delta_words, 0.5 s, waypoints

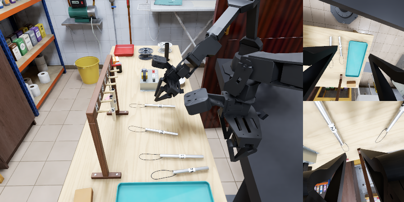R 17 465 634, -63 78 0, -1 -1 -100, 30. L 177 364 301, 0 100 -5, -10 -5 -99, 66. Camera 545, 0 61 79, 100 1 0

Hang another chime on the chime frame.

R right 32 down 14 away 28 tipnear 1 cw 4 tipright 12 L right 0 tipaway 0
